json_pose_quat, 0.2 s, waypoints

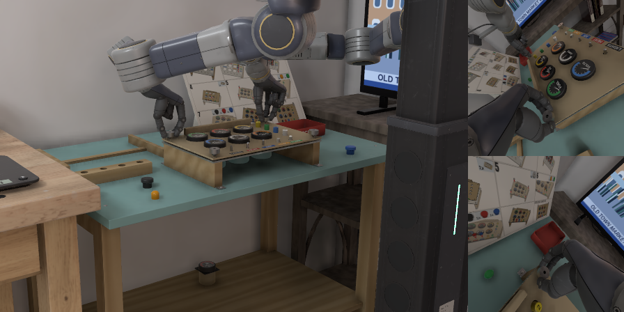R 579 -157 92, 0 1 -100, 31 -95 -1, 17, tips 15 30 124, 24 62 125, 5 63 125, -10 42 56, -22 42 51. L 577 163 92, 0 0 -100, -1 100 0, 17, tips 16 -30 124, 24 -61 125, 7 -63 125, -10 -43 56, -22 -42 51. Base. Camera -844 1020 500, 77 -58 -27, -60 -80 1
{"right": {"position": [0.579, -0.157, 0.092], "rotation": [0.004, -0.987, -0.158, -0.001], "gripper": 0.017, "thumb": [0.015, 0.030, 0.124], "index": [0.024, 0.062, 0.125], "middle": [0.005, 0.063, 0.125], "ring": [-0.010, 0.042, 0.056], "little": [-0.022, 0.042, 0.051]}, "left": {"position": [0.577, 0.163, 0.092], "rotation": [0.002, -0.005, 1.000, 0.001], "gripper": 0.017, "thumb": [0.016, -0.030, 0.124], "index": [0.024, -0.061, 0.125], "middle": [0.007, -0.063, 0.125], "ring": [-0.010, -0.043, 0.056], "little": [-0.022, -0.042, 0.051]}, "base": [0.000, 0.000, 0.000]}

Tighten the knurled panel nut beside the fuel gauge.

{"right": {"position": [0.578, -0.158, 0.094], "rotation": [-0.003, -0.999, 0.046, 0.000], "gripper": 0.002, "thumb": [0.016, 0.039, 0.122], "index": [0.023, 0.058, 0.124], "middle": [0.005, 0.058, 0.124], "ring": [-0.010, 0.043, 0.056], "little": [-0.021, 0.041, 0.051]}, "left": {"position": [0.578, 0.164, 0.092], "rotation": [-0.001, 0.199, 0.980, 0.004], "gripper": 0.002, "thumb": [0.016, -0.039, 0.122], "index": [0.023, -0.057, 0.124], "middle": [0.006, -0.058, 0.124], "ring": [-0.010, -0.043, 0.055], "little": [-0.021, -0.042, 0.051]}}
